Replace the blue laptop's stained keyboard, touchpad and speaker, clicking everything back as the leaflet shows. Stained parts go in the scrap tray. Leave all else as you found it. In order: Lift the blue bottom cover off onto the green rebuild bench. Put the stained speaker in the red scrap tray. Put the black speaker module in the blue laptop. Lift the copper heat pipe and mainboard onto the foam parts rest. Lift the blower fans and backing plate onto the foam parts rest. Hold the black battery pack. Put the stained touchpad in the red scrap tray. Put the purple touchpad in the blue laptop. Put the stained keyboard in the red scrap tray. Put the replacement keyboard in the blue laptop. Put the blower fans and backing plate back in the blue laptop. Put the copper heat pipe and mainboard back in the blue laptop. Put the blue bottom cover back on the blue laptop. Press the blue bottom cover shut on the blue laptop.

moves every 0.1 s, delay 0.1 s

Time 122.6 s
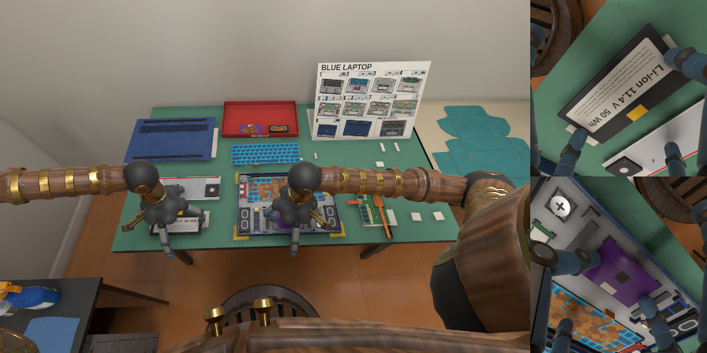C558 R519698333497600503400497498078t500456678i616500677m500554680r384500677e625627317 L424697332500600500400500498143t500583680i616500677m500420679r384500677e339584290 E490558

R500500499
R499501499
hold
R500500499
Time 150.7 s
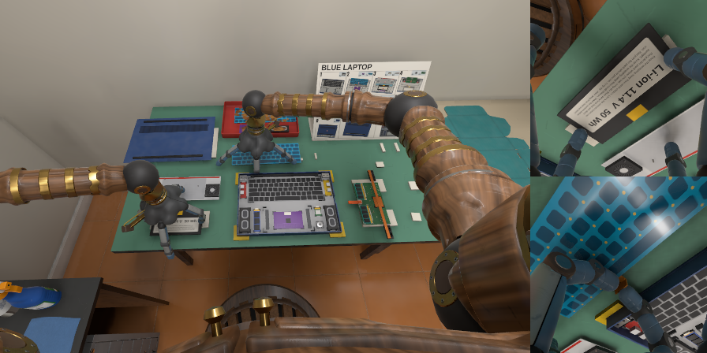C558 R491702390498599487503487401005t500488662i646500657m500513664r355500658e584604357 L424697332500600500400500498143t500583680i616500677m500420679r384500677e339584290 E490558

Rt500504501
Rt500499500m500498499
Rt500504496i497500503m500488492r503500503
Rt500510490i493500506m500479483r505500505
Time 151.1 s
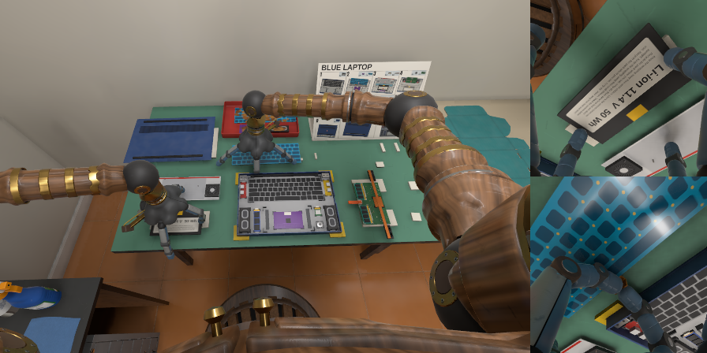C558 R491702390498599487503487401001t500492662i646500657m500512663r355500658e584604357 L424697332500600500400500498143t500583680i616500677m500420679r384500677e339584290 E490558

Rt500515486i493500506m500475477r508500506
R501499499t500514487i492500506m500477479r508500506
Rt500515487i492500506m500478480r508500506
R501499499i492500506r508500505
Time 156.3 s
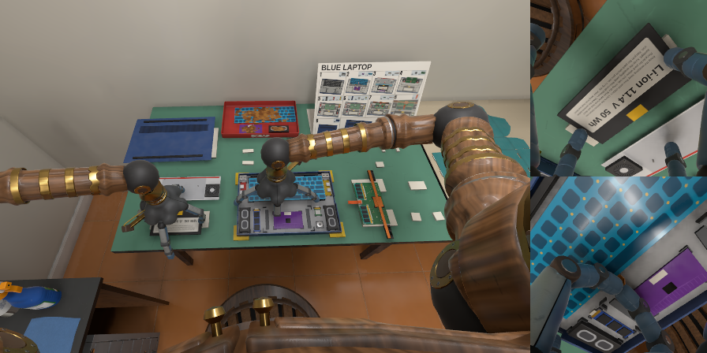C558 R508699348504600498501498400000t500493661i640500661m500508661r361500661e607604347 L424697332500600500400500498143t500583680i616500677m500420679r384500677e339584290 E490558

R499499500
R500500499500500501500
hold
R501500499500500501500
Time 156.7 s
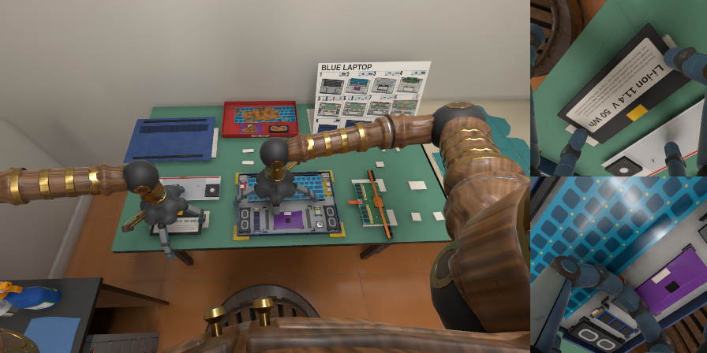C558 R508700348503600497501497400000t500493661i640500661m500508661r361500661e607605347 L424697332500600500400500498143t500583680i616500677m500420679r384500677e339584290 E490558

hold
R501500501501500501500
R501500502
R501499502
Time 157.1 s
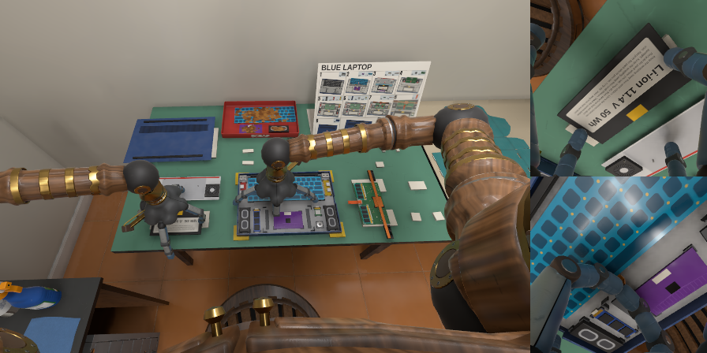C558 R508700348502600498501498400000t500493661i640500661m500508661r361500661e608605346 L424697332500600500400500498143t500583680i616500677m500420679r384500677e339584290 E490558

R501499501
R500501500502500500500
R500503500504500500500
R500503499504500500500
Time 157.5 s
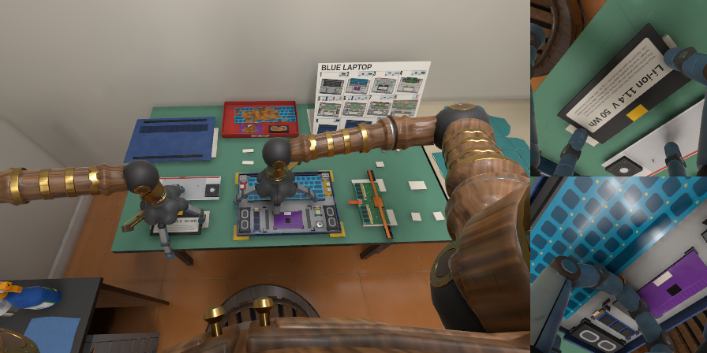C558 R508700349502600499501499400000t500493661i640500661m500508661r361500661e608605346 L424697332500600500400500498143t500583680i616500677m500420679r384500677e339584290 E490558

R501502499503500500500
R501502499
R501502498501500500500
R501502498
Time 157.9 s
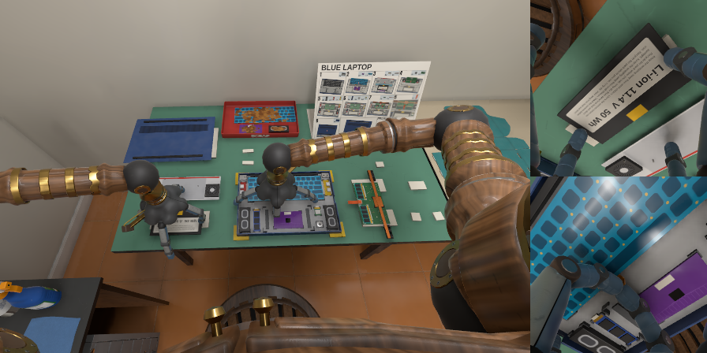C558 R508702349502600503501503400000t500493661i640500661m500508661r361500661e608606346 L424697332500600500400500498143t500583680i616500677m500420679r384500677e339584290 E490558

Rr498500499
Rr498500499
Rr498500499
hold
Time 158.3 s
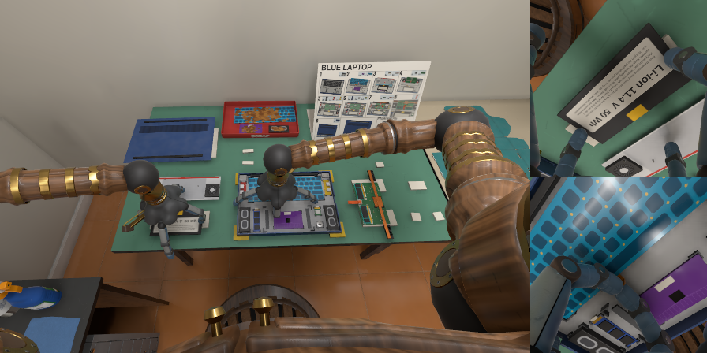C558 R508702349501600503501503400000t500493661i640500661m500508661r358500660e608606346 L424697332500600500400500498143t500583680i616500677m500420679r384500677e339584290 E490558

Rr501500501
Rt500512490m500483486
Rt500504497m500494496r501500500
R501500499t500499500m500501500r500500499
Rt500498500m500502500r499500500
Rt500497500m500503500
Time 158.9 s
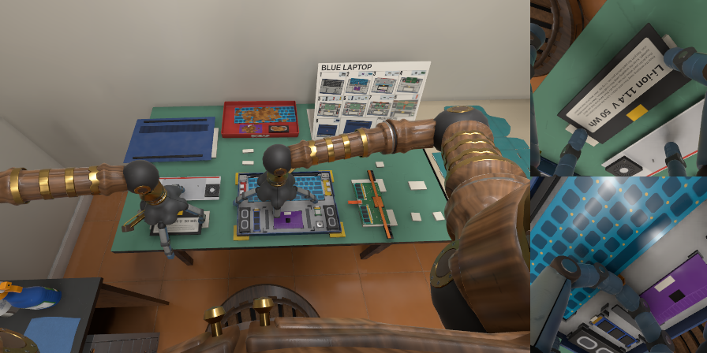C558 R508702349501600503501503400000t500492661i640500661m500509662r359500660e608606346 L424697332500600500400500498143t500583680i616500677m500420679r384500677e339584290 E490558

Rt500497500m500503500
Rt500494500i501500500m500505500
Rt500493501i502500499m500506501r499500499
Rt500494501i501500500m500506501r498500499
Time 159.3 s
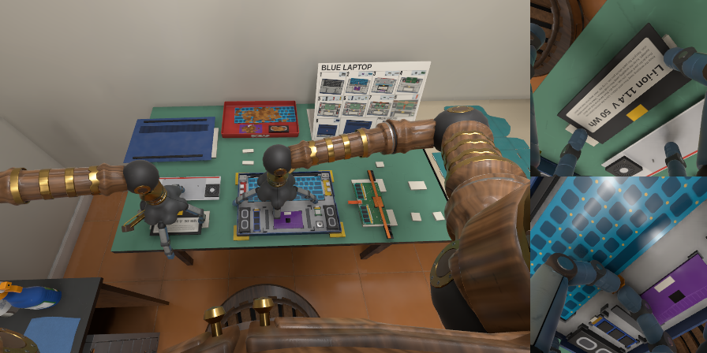C558 R508703349502600503501503400008t500486661i641500661m500514661r357500659e608606346 L424697332500600500400500498143t500583680i616500677m500420679r384500677e339584290 E490558

Ri502500500
R500499499m500502501r498500499
R500497499i503500498
R501495499i502500498
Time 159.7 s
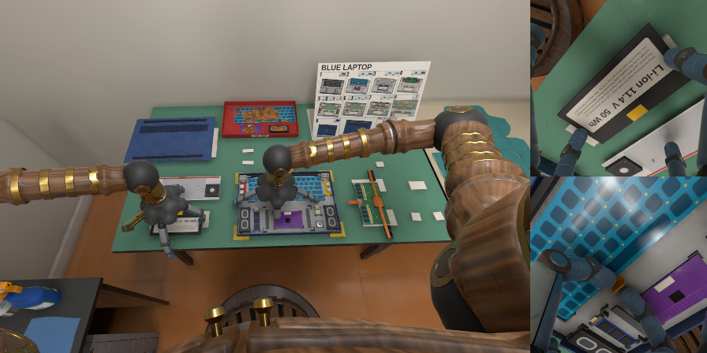C558 R508702349502600503501503400017t500482662i644500659m500518662r354500658e608606346 L424697332500600500400500498143t500583680i616500677m500420679r384500677e339584290 E490558

R501488499
R501482499
R501477500
R500476499
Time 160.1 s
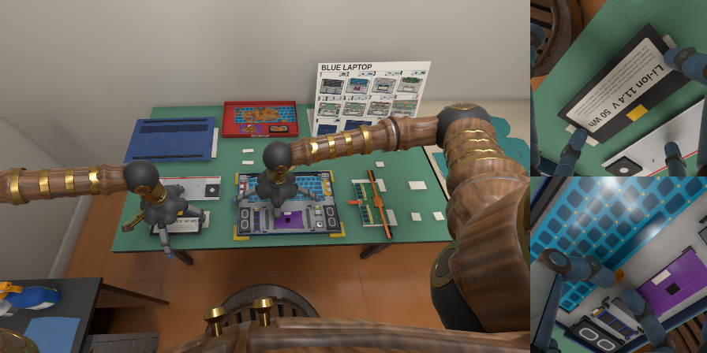C558 R508698349502600503501503400017t500482662i646500658m500519663r354500657e609604347 L424697332500600500400500498143t500583680i616500677m500420679r384500677e339584290 E490558

R500485499
R501495499
hold
hold
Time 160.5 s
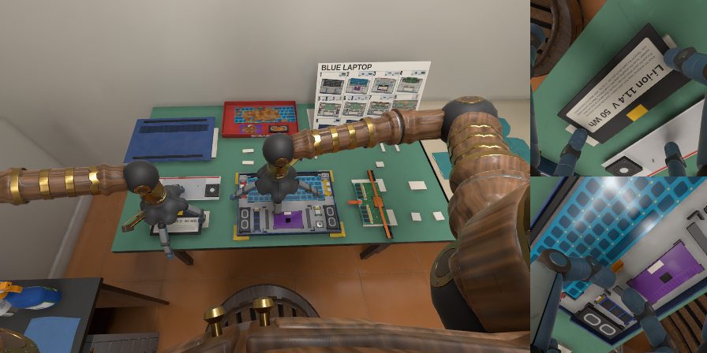C558 R508691349502600503501503400017t500482662i646500658m500519663r354500657e609601347 L424697332500600500400500498143t500583680i616500677m500420679r384500677e339584290 E490558

R514497501500506500500
R530494503499512501500 L501498499
R544492504499517501500 L501497499
R551490504499520501500 L501495499
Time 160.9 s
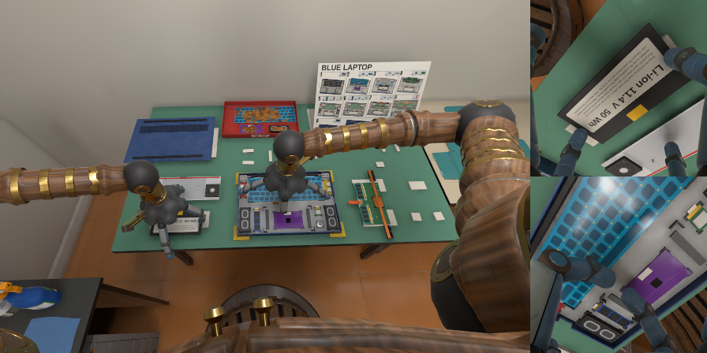C558 R519689350501600502485502401017t500482662i646500658m500519663r354500657e621599340 L424697332500600500400500498143t500583680i616500677m500420679r384500677e339583290 E490558

R554490505499522501500 L501488499
R554491506499522500500 L502481499
R554492506499522500500 L506479500
R554493505499522500500 L513480501
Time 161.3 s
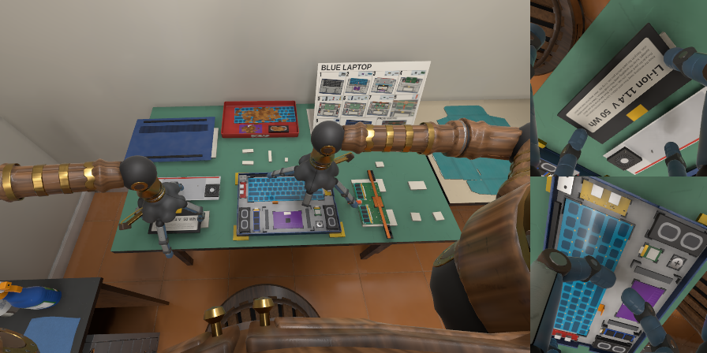C558 R543685352500600501453501411017t500482662i646500658m500519663r354500657e640596321 L425690332500600501400500498143t500583680i616500677m500420679r384500677e338580291 E490558

R554494505499522500500 L529487500500500501500
R554495505499522500500 L543494501501500501500
R555496506500522500500 L551499502e531518541
R554496506500522499500 L552499502501500500500e536517542
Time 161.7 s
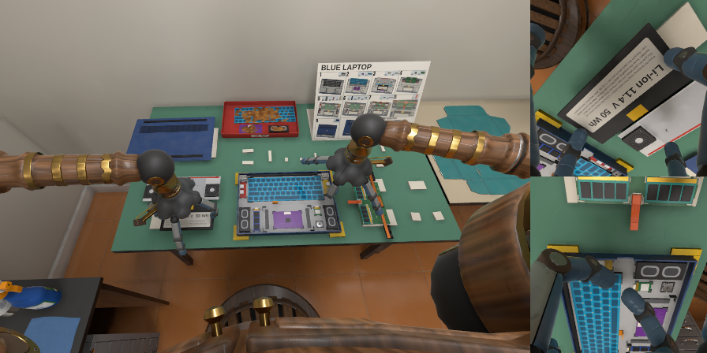C558 R566683355499600500427499432017t500482662i646500658m500519663r354500657e654592300 L441687333499600501400499498143t500583680i616500677m500420679r384500677e347584304 E490558

R554497505500522499500 L551499501e539517540
R554497505500522499500 L551499501501501500500
R554498505500522499500e512493467 L551499501
R553499504500522499500e510494469 L551499501502500500500
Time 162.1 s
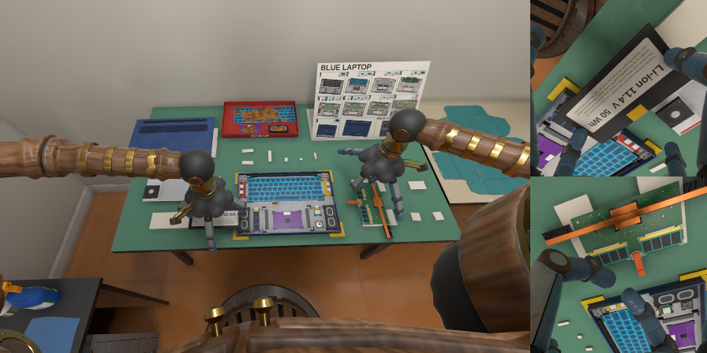C558 R590682357500600500408500461017t500482662i646500658m500519663r354500657e660589283 L464687333498600502400498499143t500583680i616500677m500420679r384500677e365592320 E490558

R553500505500522500500e507498471 L550499502
R551500505500521500500e505500474 L551499501
R544500504501518499500e503500481 L551499501501500500500
R534500503501514499500 L551499501
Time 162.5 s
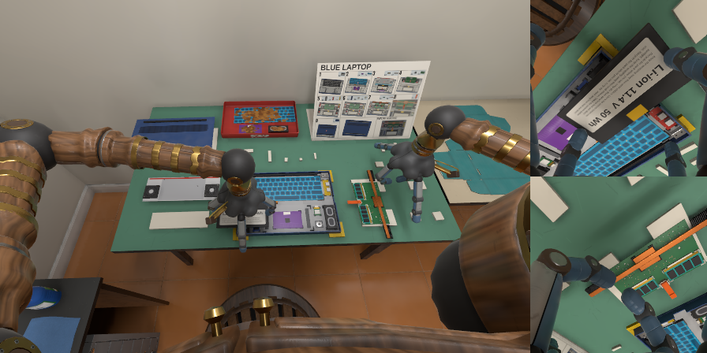C558 R612683359499600500400499491017t500482662i646500658m500519663r354500657e662589270 L486687334497600504400497498143t500583680i616500677m500420679r384500677e386598332 E490558

R519499501500508499500 L550499501502501500500
R505499500500503499500 L550499501e551507517
R499499499 L548499501e550504515
L544501501501500499500e546506510
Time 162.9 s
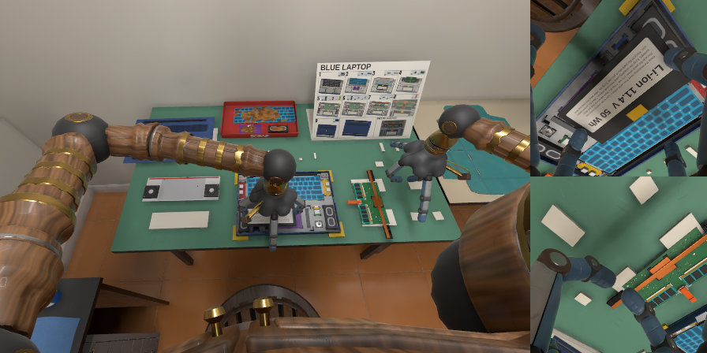C558 R617683359500600500400500499017t500482662i646500658m500519663r354500657e662589268 L508688335496600505400496499143t500583680i616500677m500420679r384500677e408601340 E490558

L531507500e532506505
L515512499501500499500e517508500
L504509500e506506499
hold
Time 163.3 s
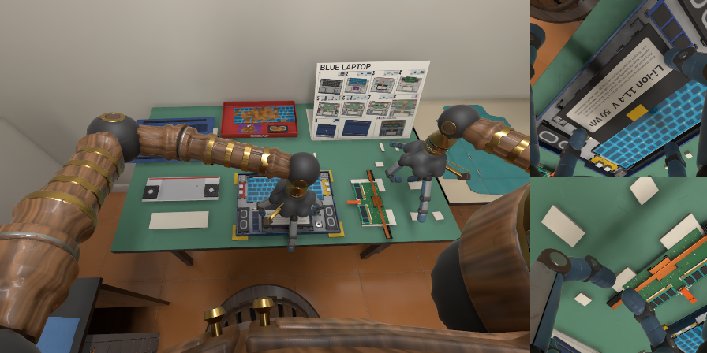C558 R617683359500600500400500499017t500482662i646500658m500519663r354500657e662589269 L517692335496600505400496499143t500583680i616500677m500420679r384500677e417604341 E490558

hold
hold
hold
hold
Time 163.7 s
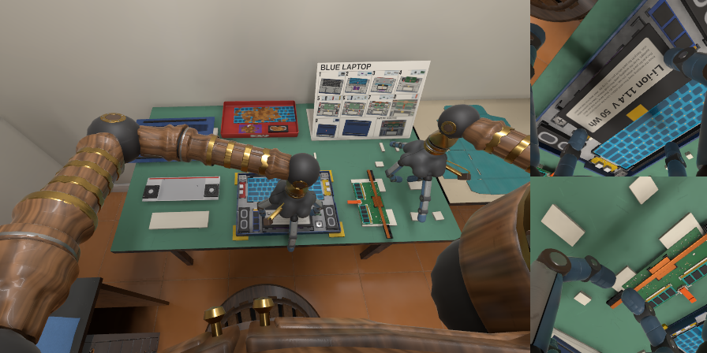C558 R617683359500600500400500498017t500482662i646500658m500519663r354500657e662589268 L517692335497600506400497499143t500583680i616500677m500420679r384500677e417604341 E490558

L498499498
R498498499
L498498499
hold
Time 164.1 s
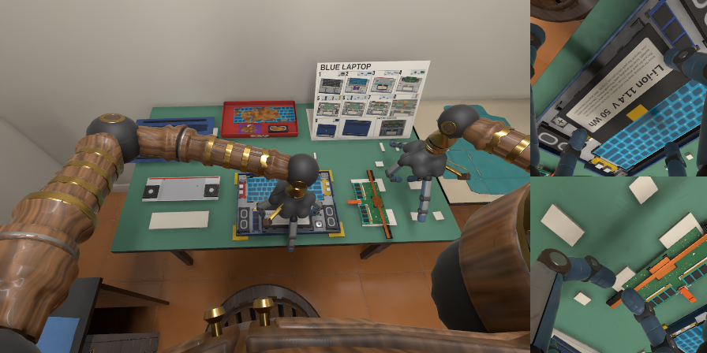C558 R616683359500600500400500499017t500482662i646500658m500519663r354500657e662589269 L517692335497600506400497499143t500583680i616500677m500420679r384500677e417604341 E490558

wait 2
R499499499t500496504m500504503
Rt500476515m500523514
Rt500448520m500549519
Rt500433514m500571514
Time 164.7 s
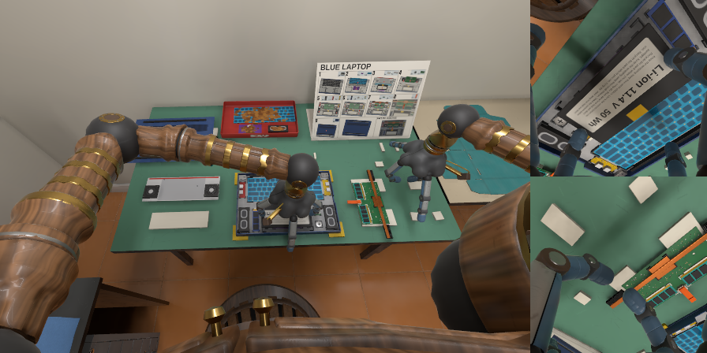C558 R616683359500600500400500499047t500466674i646500658m500532673r354500657e662589269 L517691335497600506400497499143t500583680i616500677m500420679r384500677e416604341 E490558

Rt500440502m500564503
Rt500460495m500544495
Rm500521495
hold
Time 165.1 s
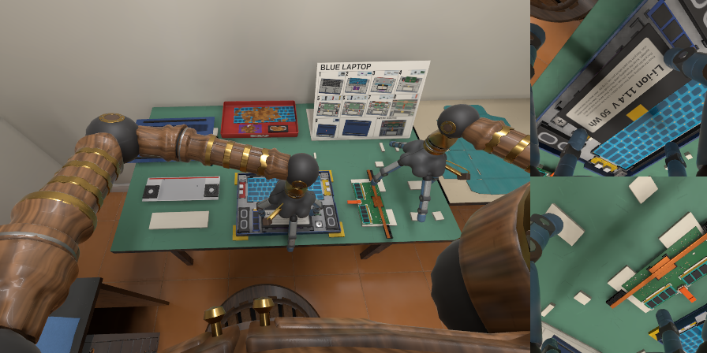C558 R616683359500600500400500498184t500397681i646500658m500601681r354500657e662589269 L517691335497600506400497499143t500583680i616500677m500420679r384500677e416604341 E490558

hold
hold
Rt500504500m500498500 L500503498
Rt500513500m500493500 L500507497501499500500
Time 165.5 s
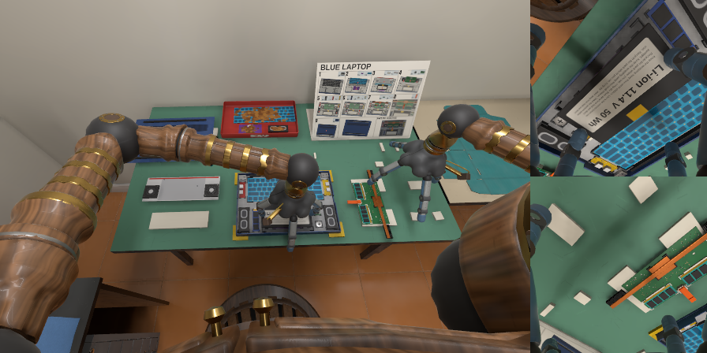C558 R616683359500600500400500498195t500390679i646500658m500609679r354500657e662589269 L517691335497600506400497499143t500583680i616500677m500420679r384500677e416604341 E490558

Rt500512500m500488500 L500506497
Rt500509500m500489500 L500503498
Rt500506500m500489500 L499501499
Rt500505500m500489500 L499501499
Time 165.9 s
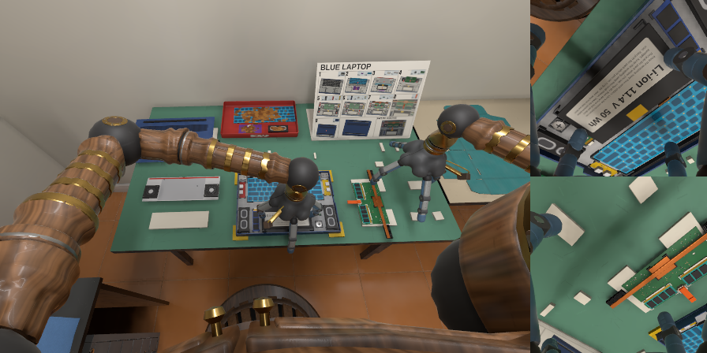C558 R616683359500600500400500498172t500405679i646500658m500596679r354500657e662589269 L517695334497600506400497498143t500583680i616500677m500420679r384500677e417606340 E490558

Rt500505500m500489500 L501500499
Rt500506500m500489500 L502499499
Rt500507500m500489500 L502498499
Rt500508500m500489500 L502499499
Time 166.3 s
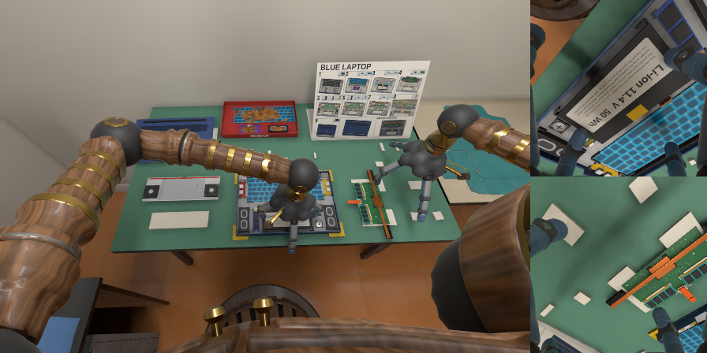C558 R616683359500600500400500498154t500411679i646500658m500584679r354500657e662589269 L518695334497600506400497498143t500583680i616500677m500420679r384500677e418606340 E490558

Rt500508500m500489500 L500499499500500499500
Rt500508500m500488500 L499500499500500498500
Rt500508500m500488500 L499500499501500498500
Rt500508500m500488500 L499500499501500498500
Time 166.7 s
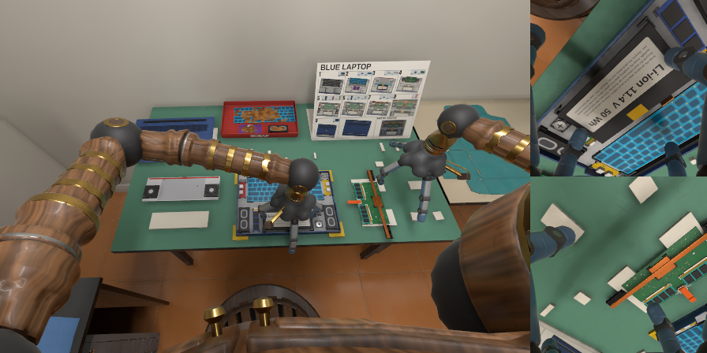C558 R616683359500600500400500498126t500422679i646500658m500569679r354500657e662589269 L518695334498600506400499498143t500583680i616500677m500421679r384500677e417607340 E490558

Rt500508500m500488500 L499499498
Rt500509500m500488500 L499498496
Rt500512500m500487500 L499498495
Rt500512500m500487500 L499499496
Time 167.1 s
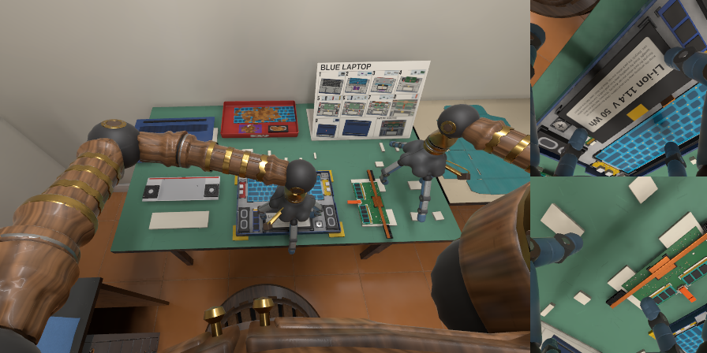C558 R616683359500600500400500498104t500432679i646500658m500556679r354500657e662589269 L518695334500600507400500498143t500583680i616500677m500421679r384500677e416607339 E490558

Rt500512500m500487500 L499500498498500500500
Rt500513500m500494500 L499501499496500500500
Rt500513500m500494500 L499500499496499500500
Rt500513500m500496500 L499500499497499500500
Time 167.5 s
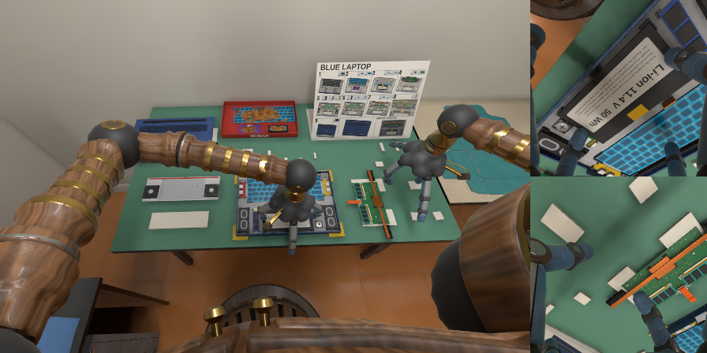C558 R616683359500600500400500498071t500450679i646500658m500541679r354500657e662589269 L518696334500600504400500498143t500583680i616500677m500421679r384500677e416608339 E490558

Rt500503499m500494498 L498500499
Rt500511495i495500504m500481492r504500503 L498500500
Rt500504500i500499500m500499500r501500500
Rt500508498i498500502m500492497r502500502 L499500500
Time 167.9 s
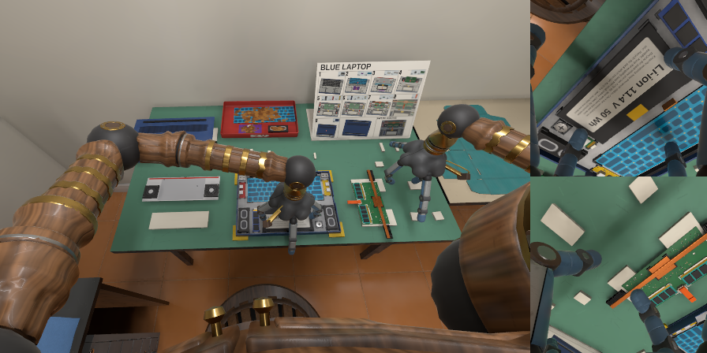C558 R616683359500600500400500498046t500463676i644500659m500529675r356500659e662589269 L518696334500600501400500498143t500583680i616500677m500421679r384500677e415608339 E490558

Rt500513495i493500505m500484493r506500505 L499500500500500500500
Rt500499501i501500499m500507502r498500499
Rm500513505 L499500499
hold
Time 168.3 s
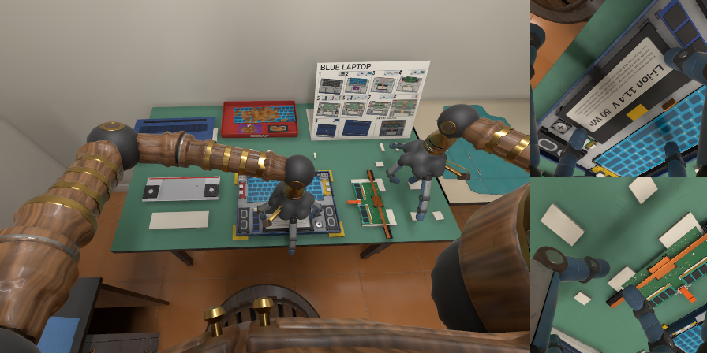C558 R616683360500600500400500498039t500468676i642500661m500527675r356500660e662589269 L518696334500600501400500498143t500583680i616500677m500421679r384500677e415608339 E490558

L499501499t500468496
Rt500499501i501500499 Lt500476498i508500496m500533496r493500497
Rr498500498 Lt500493499i520500489m500509500r480500489
Lt500504499i522500487m500493500r478500486
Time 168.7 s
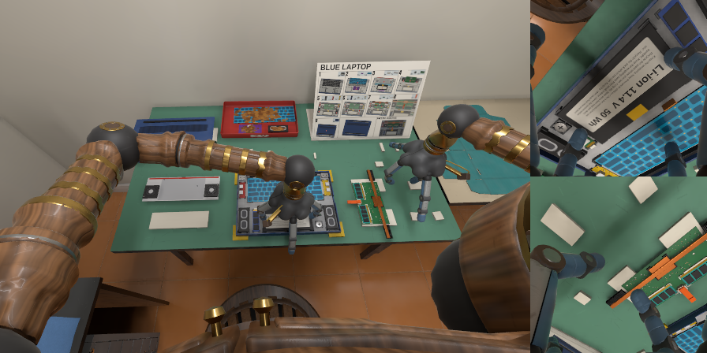C558 R616683360500600500400500498054t500463679i645500658m500537679r356500659e662589269 L518696334500600501400500498143t500583680i620500675m500421679r380500675e415608339 E490558

Lt500506499i519500487m500490499r478500484
Lt500507499i513500490m499489499
Lt500505499m499490499
L500497499t500503500m500496500r498500498
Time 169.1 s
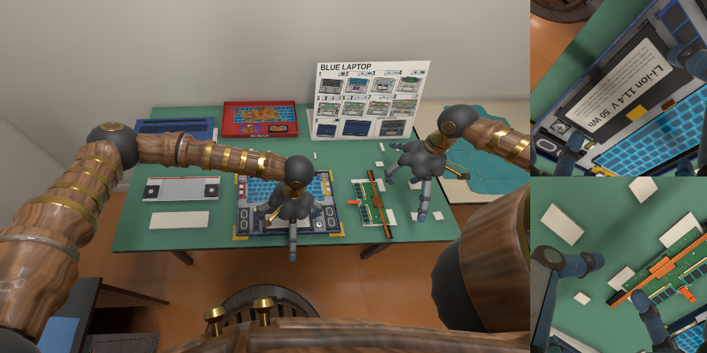C558 R616683360500600500400500498054t500463679i646500658m500537679r356500659e662589269 L517697334500600501400500498156t500588679i642500661m500413679r356500659e415608339 E490558

L499494499m500501500
L499488499t500499501
L499482499t500498500e501490504
L499477499t500498500e501485506
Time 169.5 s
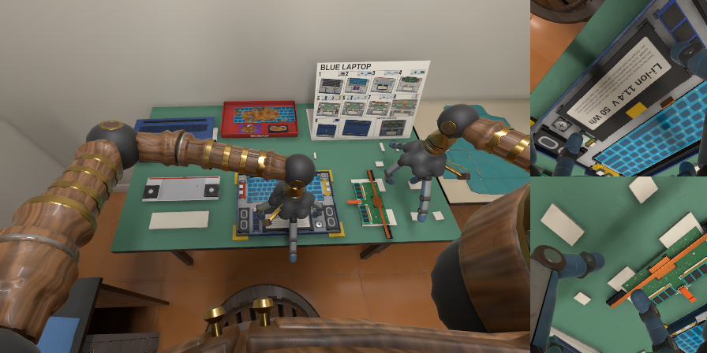C558 R616683360500600500400500498054t500463679i646500658m500537679r356500659e662589269 L518694334500600501400500498161t500591679i646500658m500410678r354500657e415607339 E490558

L499476499
L500484498
hold
hold
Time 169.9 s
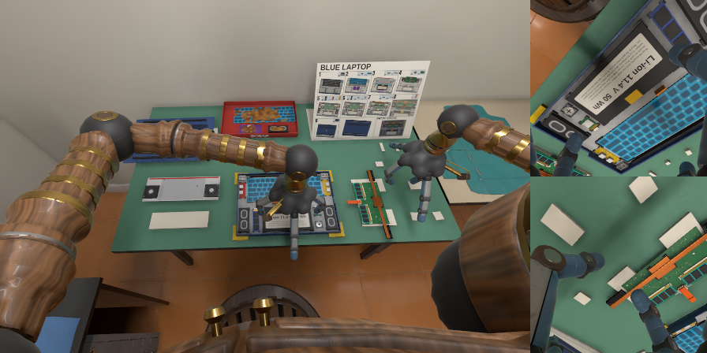C558 R616683360500600500400500498054t500463679i646500658m500537679r356500659e662589269 L517686334500600501400500498159t500589679i646500658m500411678r354500657e414602341 E490558

hold
L488499502t500495500m500507500
L478499504t500490500m500513500
L472499505t500490500m500513500
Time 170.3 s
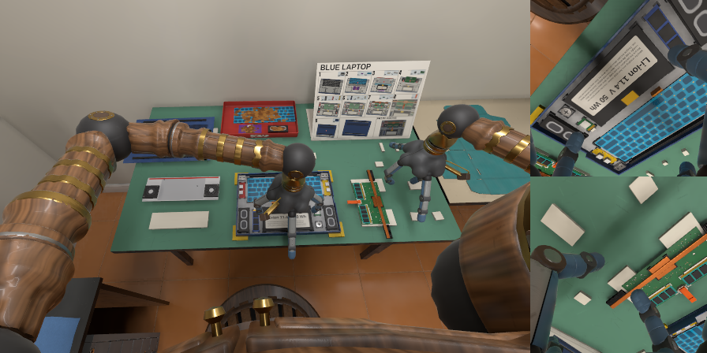C558 R616683359500600500400500498054t500463679i646500658m500537679r356500659e662589269 L514685335500600501400500498152t500586679i646500658m500414678r354500657e412602341 E490558

R496499499 L471500505t500493500m500513500
R482500499 L469500506t500495500m500513500e473495493
R465500499 L468500507t500495500m500513500e472494492
R453500500 L467500507t500494500m500512500e471493491
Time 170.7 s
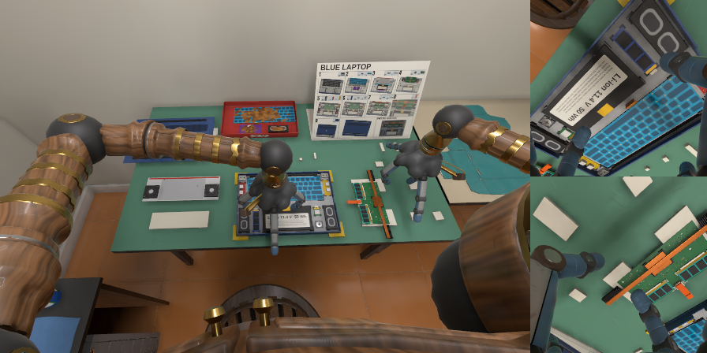C558 R609683360500600500400500499054t500463679i646500658m500537679r356500659e661590272 L500686339500600502400500498122t500575679i646500658m500433678r354500657e397600337 E490558

R449500500 L466500506t500492500m500512500e471493490
R447500500 L466500507t500489500m500511500e471493489
R447500500 L466500507t500488500m500511500
R447500500 L467500506t500488500m500511500
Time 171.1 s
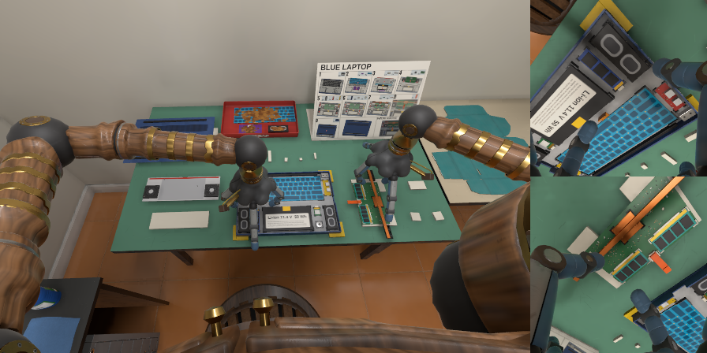C558 R587683360500600500400500499054t500463679i646500658m500537679r356500659e657596286 L486686342500600501400500498096t500563679i646500658m500447678r354500657e383597331 E490558

R446500500 L467499506t500488500m500511500
R447501500 L466499507t500488500m500511500
R447501499 L466500507499500500500t500488500m500505500
R447500500 L467500506t500488500m500504500e476491485
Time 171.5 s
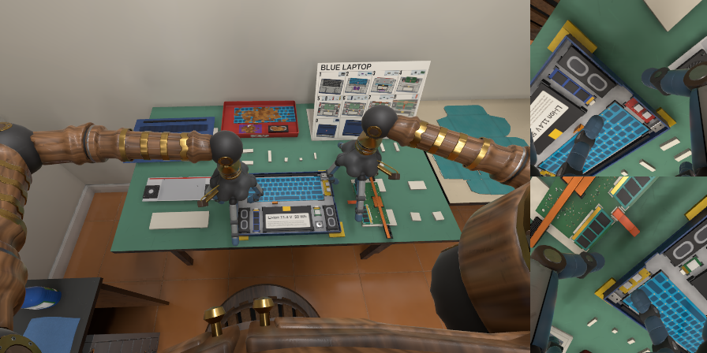C558 R564684361500600500400500499054t500463679i646500658m500537679r356500659e649603302 L472686345500600501400500498068t500547679i646500658m500459679r354500657e371595324 E490558

R447500500 L467500506t500498499m500504499e477490485
R447501500 L466499507t500491496i497500502m500518494r503500503e478491484
R447501499 L466499507t500496500i500500499m500502500r499500500e479490484
R447500499 L466500506t500499502i501500499r499500500
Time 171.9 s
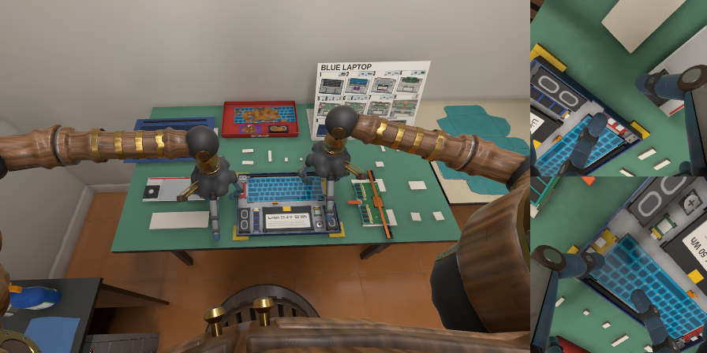C558 R541685362500600499400500499054t500463679i646500658m500537679r356500659e635610319 L457686349500600500400500498048t500537677i644500659m500470676r355500658e361590317 E490558

R447500500e461511536 L466500506t500500502m500493503
R447500500e459510534 L467500506t500494498i499500502m500509497r502500502
R447500500e457510531 L467500507t500485493i493500506m500523490r505500504
R447501500e455510529 L467500507t500501501i499500500m500497501r499500499
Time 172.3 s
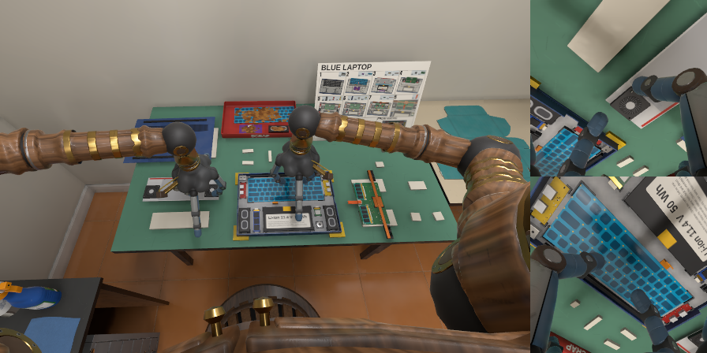C558 R521685362501600499400501499054t500463679i646500658m500537679r356500659e622614331 L445687352500600500400500498046t500534677i646500658m500469676r356500659e354588311 E490558

R447501500e454509527 L467499507t500506503i503500497
R448500499e453507524 L467499506i503500497
R448500499e453506521 L467499506i503500497
R448501500e452505519 L467500507i503500497
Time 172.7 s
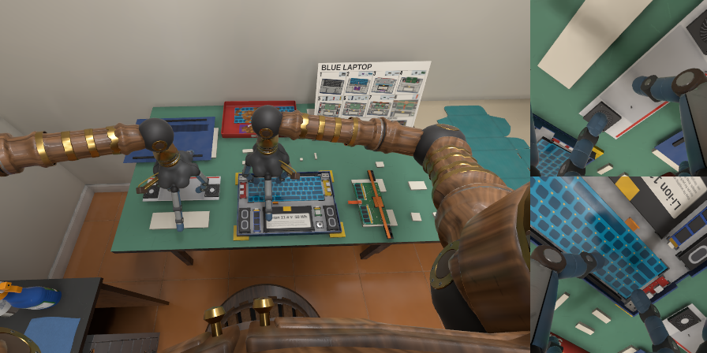C558 R498686363501600499400501499054t500463679i646500658m500537679r356500659e602617343 L431687355500600500400500498054t500537679i640500663m500464678r355500658e347584303 E490558

R448501500e451503517 L467500507i507500494
R448500500e451502514 L468500506i508500493
R449500500e451500512 L468499506
R449500500e451498510 L468499507
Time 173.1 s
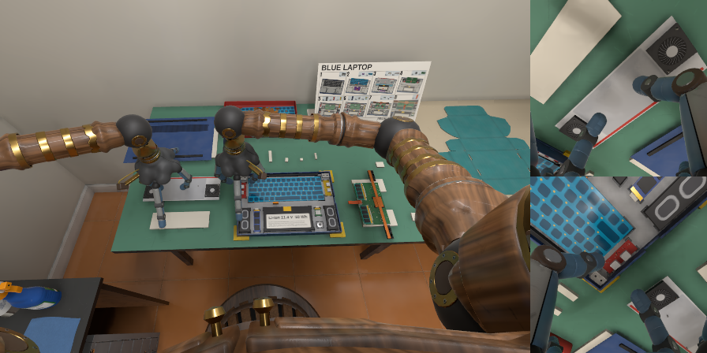C558 R475686364501600499400501499054t500463679i646500658m500537679r356500659e580618351 L416687359500600500400500498055t500537679i642500661m500463678r354500658e342581296 E490558

R450500501e451497508 L468499507500501500500i504500496
R454500501e455497505 L470500506i504500496
R461500501e462497503 L473499506500500501500i504500496
R478499501e479498501 L475499505i505500496
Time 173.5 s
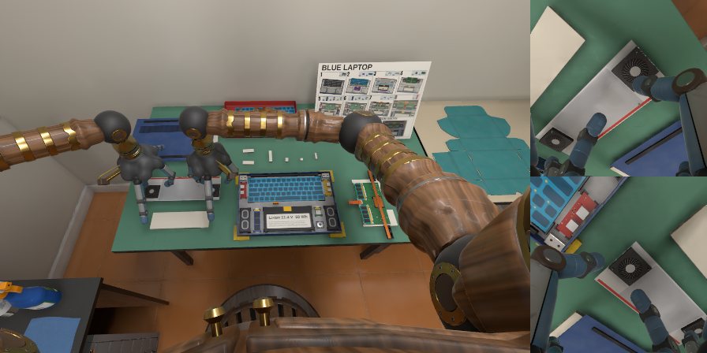C558 R454687364501600499400501498054t500463679i646500657m500537679r356500659e559617355 L403687362501600500400501499055t500537679i643500660m500463678r354500658e338579290 E490558

R494499500e495499500 L479499505
L488499503i503500497
hold
Li499500500
